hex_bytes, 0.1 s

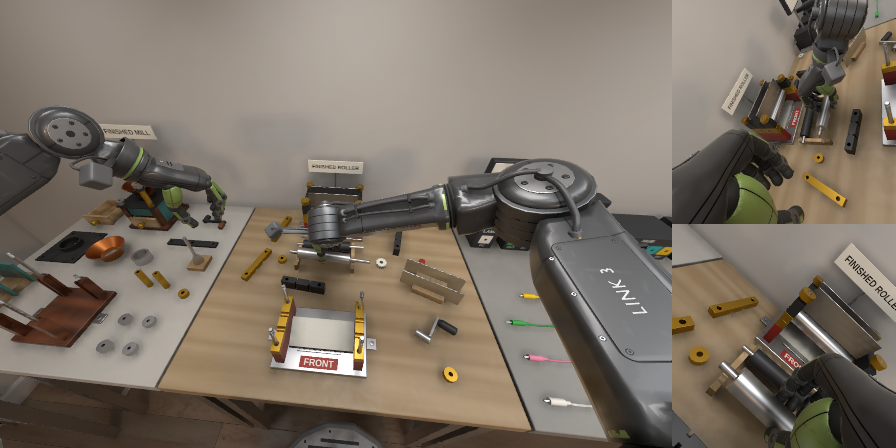R -35 476 404, 0 100 -1, -3 1 100, 24, tips 16 28 125, 20 67 126, 4 66 125, -13 62 122, -27 63 110. L -273 318 367, 0 100 0, -81 0 -58, 29, tips 15 -25 125, 21 -69 126, 5 -69 125, -12 -70 121, -27 -71 110. Base. Camera 551, 0 67 74, 100 0 0

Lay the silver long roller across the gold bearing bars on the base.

80671874E83D8047FEE84800800800800800800800800800800800800800800800800800800800800800B1C800800800800800800800800800800800800800800800800800800
